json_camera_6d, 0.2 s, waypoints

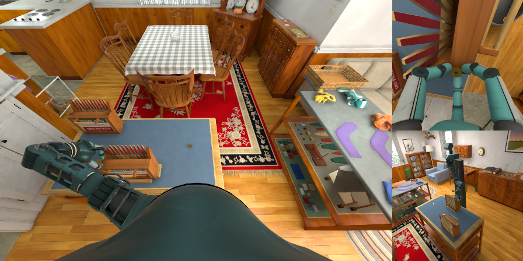R -474 152 665, 0 55 84, -32 79 -52, 23, tips 0 -23 152, 16 9 151, -16 9 152. Base. Camera 1692, 0 -59 -81
{"arm": {"position": [-0.474, 0.152, 0.665], "rotation": [0.947, 0.270, -0.173, -0.320, 0.793, -0.518], "gripper": 0.023, "thumb": [0.000, -0.023, 0.152], "index": [0.016, 0.009, 0.151], "middle": [-0.016, 0.009, 0.152]}, "base": [0.000, 0.000, 0.000]}

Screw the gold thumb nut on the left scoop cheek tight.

{"arm": {"position": [-0.473, 0.152, 0.665], "rotation": [0.991, -0.112, 0.074, 0.134, 0.831, -0.541], "gripper": 0.021, "thumb": [0.000, -0.021, 0.151], "index": [0.016, 0.009, 0.151], "middle": [-0.015, 0.008, 0.152]}, "base": [0.000, 0.000, 0.000]}
